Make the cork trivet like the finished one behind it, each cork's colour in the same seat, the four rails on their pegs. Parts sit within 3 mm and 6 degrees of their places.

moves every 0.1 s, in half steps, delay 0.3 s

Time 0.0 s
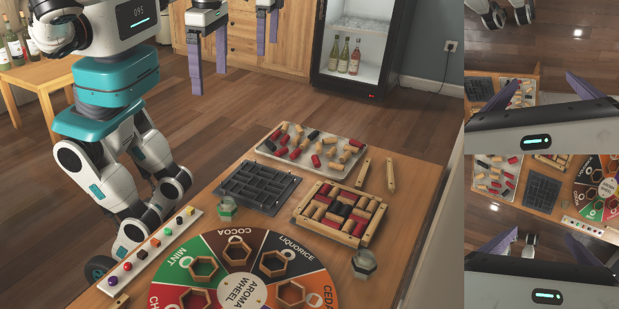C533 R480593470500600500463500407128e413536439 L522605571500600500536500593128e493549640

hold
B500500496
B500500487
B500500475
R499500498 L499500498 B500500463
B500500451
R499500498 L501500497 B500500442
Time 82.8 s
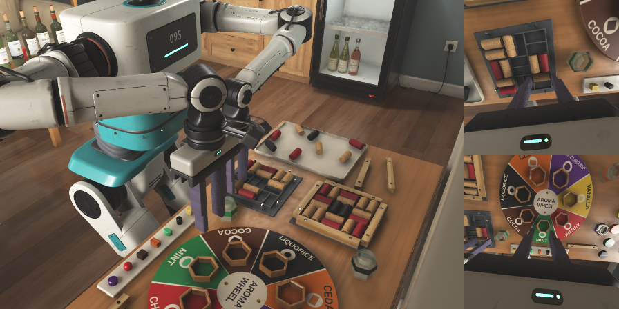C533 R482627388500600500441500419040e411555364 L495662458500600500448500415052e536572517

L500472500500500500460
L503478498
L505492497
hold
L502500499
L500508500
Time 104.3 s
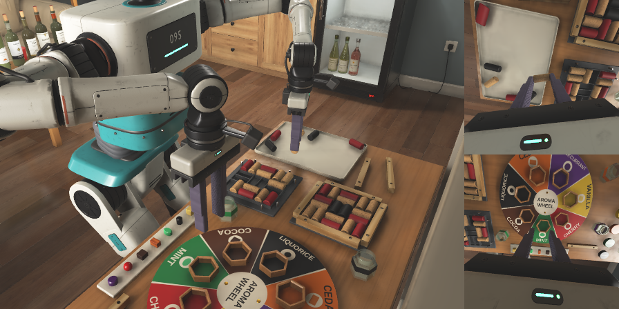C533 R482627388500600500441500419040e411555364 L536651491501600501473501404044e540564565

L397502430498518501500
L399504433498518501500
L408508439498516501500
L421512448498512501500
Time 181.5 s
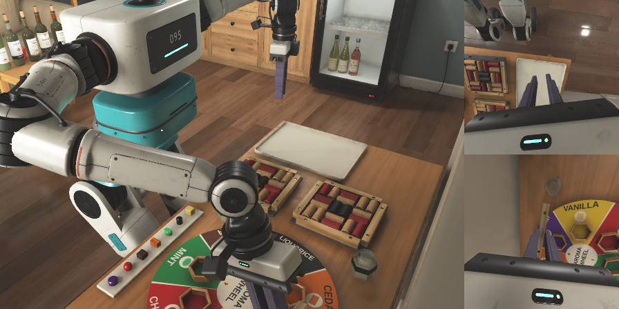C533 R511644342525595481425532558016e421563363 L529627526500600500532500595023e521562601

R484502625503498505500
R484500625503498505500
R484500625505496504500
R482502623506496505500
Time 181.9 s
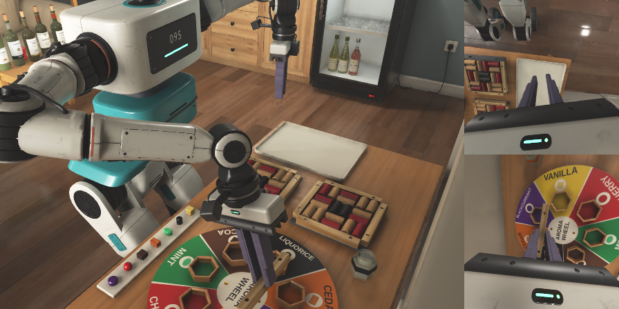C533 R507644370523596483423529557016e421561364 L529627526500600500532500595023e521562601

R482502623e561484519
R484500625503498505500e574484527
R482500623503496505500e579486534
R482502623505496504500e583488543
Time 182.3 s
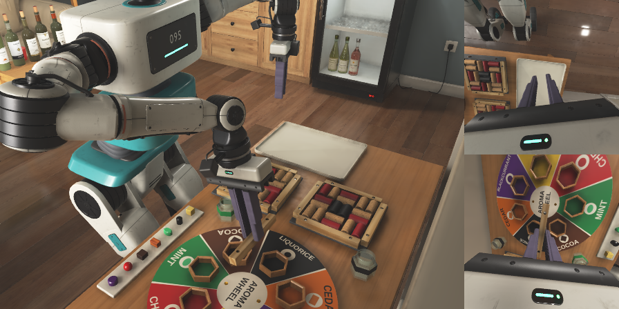C533 R503644397520597486421525556016e430559366 L529627526500600500532500595023e521562601

R484500622505496504500
R484500622
R482502623503498505500
R482506623503496505500
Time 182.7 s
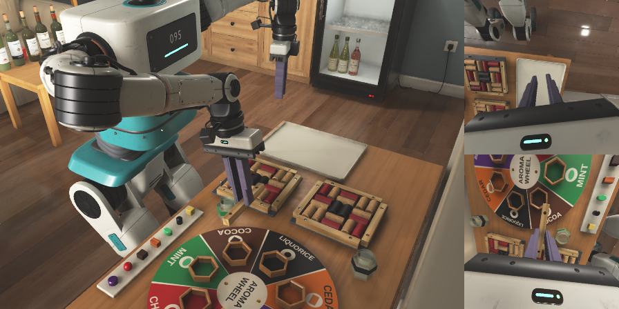C533 R499644425518598488419521554016e447555374 L530627526500600500532500595023e521562601

R485516619505496504500e579508591
R486526614
R488534593504498502500
R490538567
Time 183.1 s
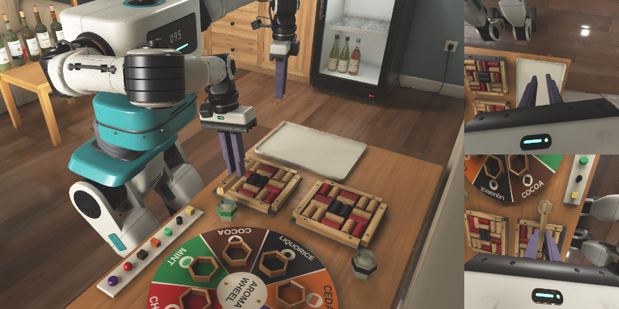C533 R495645455514598490417517552016e472556395 L530627526500600500532500595023e521562601

R494534538503498501500
R497524517
R501512504
hold
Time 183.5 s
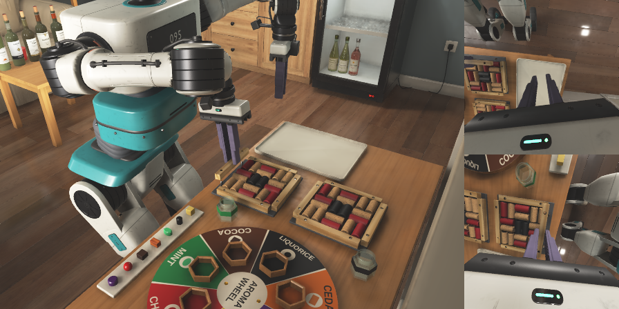C533 R493652472513599492416515552016e480560407 L530627526500600500532500595023e521562601

hold
hold
R500506500507500510500
R498514501511500519500
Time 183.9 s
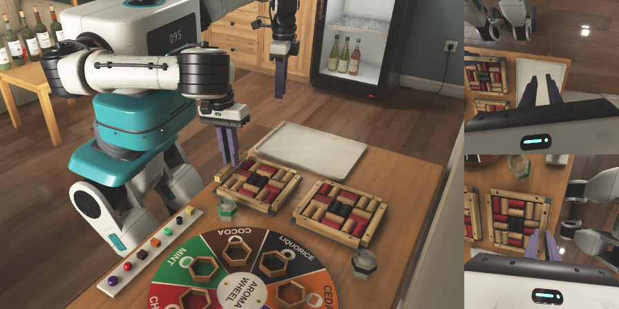C533 R492655475513599493416515551016e482562409 L530627526500600500532500595023e520562601

R500514500507500514500
R500512500
R500510500
R500508500
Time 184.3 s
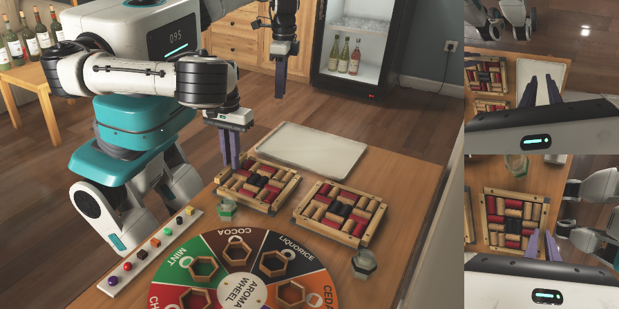C533 R492657475504600497415505552016e480565406 L530627526500600500532500595023e520562601

R500506500
R500504500
R500502500
hold
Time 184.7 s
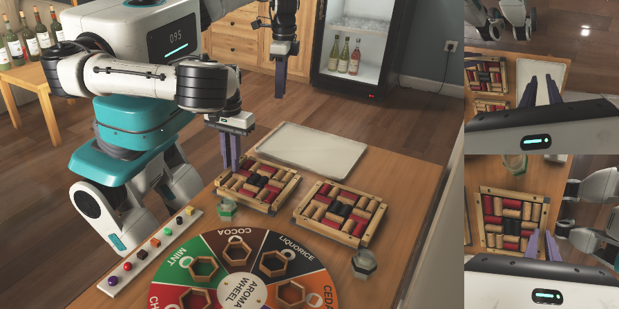C533 R492659475504600498415504552016e480567406 L530627526500600500532500595023e520562601

hold
R500500500500500500507
hold
hold
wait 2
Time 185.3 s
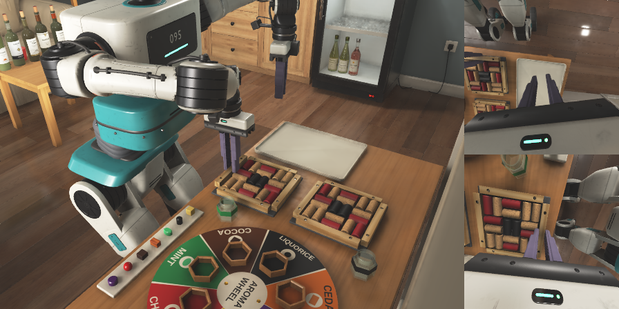C533 R492660475504600498415504552016e481567406 L530627526500600500532500595023e520562601

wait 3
R500456500
R500414500500500500517
R500408500
R498420501
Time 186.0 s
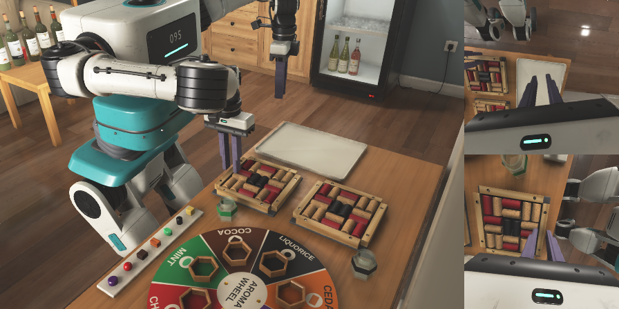C533 R492660475504600498415504552023e481567406 L530627526500600500532500595023e520562601

R498432501502500503500
R498442501
R500454500501500504500
R500464500502500506500
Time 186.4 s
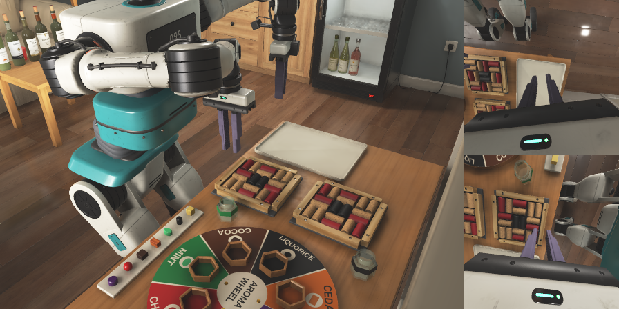C533 R492641475504600498415505552023e478557404 L530627526500600500532500595023e520562601

R498476501
R500486500
hold
hold
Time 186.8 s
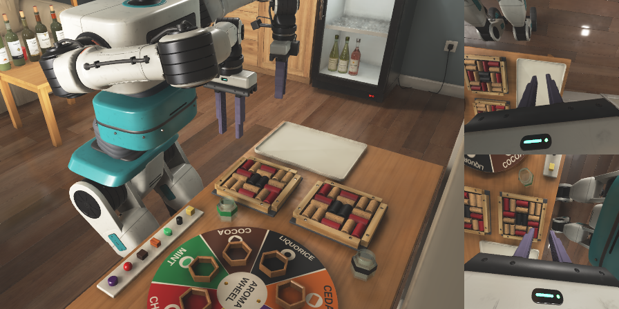C533 R492630475501600500415501552040e476553402 L530627526500600500532500595023e520562601

hold
hold
hold
hold
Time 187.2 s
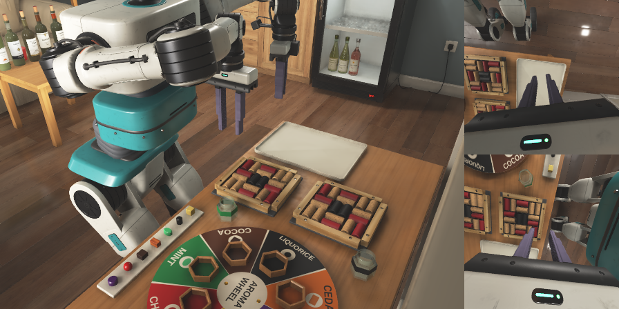C533 R492628475500600500415500552040e476552402 L530627526500600500532500595023e520562601

hold
hold
hold
hold
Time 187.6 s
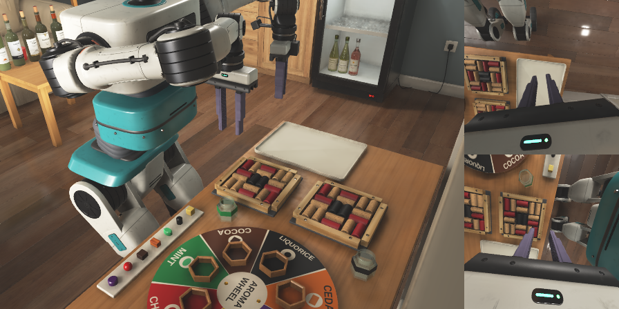C533 R492628475500600500415500552040e476552402 L530627526500600500532500595023e520562601

hold
hold
hold
hold
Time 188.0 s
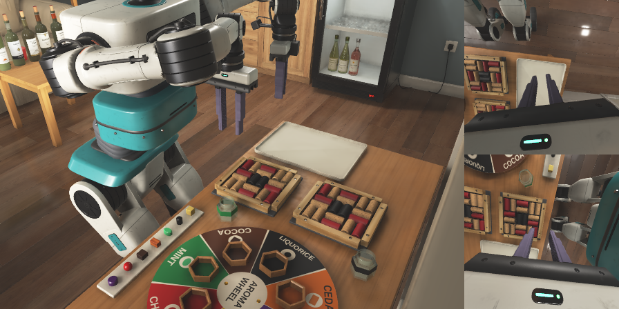C533 R492629475500600500415500552040e476552402 L530627526500600500532500595023e520562601

done
